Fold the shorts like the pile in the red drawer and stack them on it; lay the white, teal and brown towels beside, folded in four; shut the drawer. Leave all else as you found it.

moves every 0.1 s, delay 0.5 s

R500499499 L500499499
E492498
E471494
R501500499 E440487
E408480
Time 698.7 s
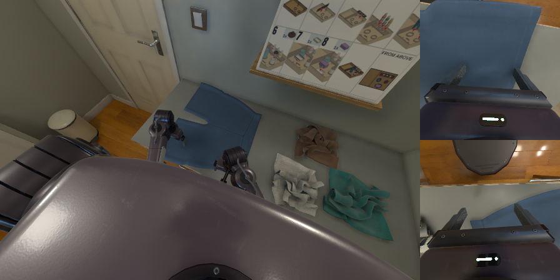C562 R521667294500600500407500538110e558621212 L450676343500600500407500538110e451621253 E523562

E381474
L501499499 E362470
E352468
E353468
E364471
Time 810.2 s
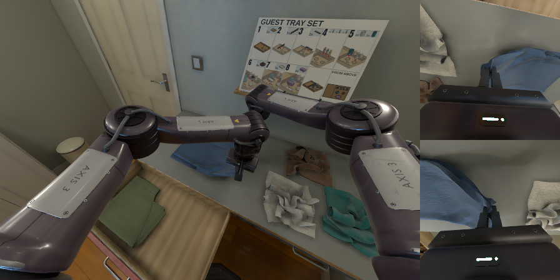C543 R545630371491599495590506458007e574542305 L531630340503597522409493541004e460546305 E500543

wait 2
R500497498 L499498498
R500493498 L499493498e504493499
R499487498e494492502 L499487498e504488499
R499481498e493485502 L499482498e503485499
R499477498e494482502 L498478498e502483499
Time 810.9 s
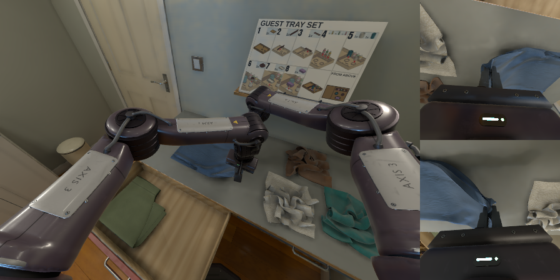C543 R545630371490599495590507457007e574542304 L531631340503598522409494541004e460547305 E500543

R499475498e494481502 L498475498e502481499
R500477498e494482502 L499478498e503481499
R500482498e494485502 L499482498e503483499
R500485498e494488502 L499485498e503486500
R499482499e494487502 L498483498e502485500
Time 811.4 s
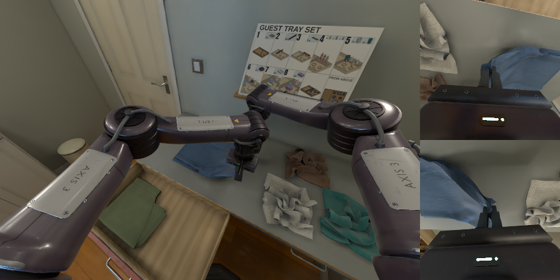C543 R545629371490599495590507457007e574542304 L531629340503598522409494541004e460546305 E500543

R499482499e494486502 L498483498e502485500
R499483498e494486502 L498483498e503485500
R500482498e494485502 L499482498e503484500
R500480498e494483502 L499480498e503482500
R499477498e494481502 L498477498e503480500
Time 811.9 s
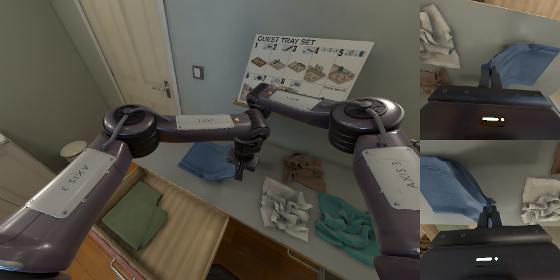C543 R545628371490599495590507457007e574541304 L531628339503598522409494541004e460545305 E500543

R499477498e494481502 L498477498e503480500
R499477498e494481502 L498477498e503480499
R500480498e494484502 L499481498e503483499
R500481498e494485502 L499482498e503484500
R499480498e494483502 L498480498e503482500
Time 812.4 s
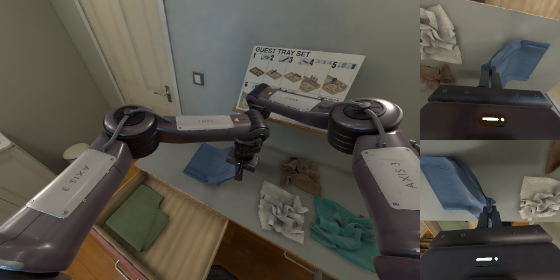C543 R545628371490599495590507457007e574542304 L531628339503598522409494541004e460546305 E500543

R499479498e494483502 L498479498e503482500
R499479498e493483502 L498480498e503482500
R500482498e493484502 L498482498e504482500
R499486498e493487502 L498487497e504486500
R499492498e494494502 L499493498e503493500
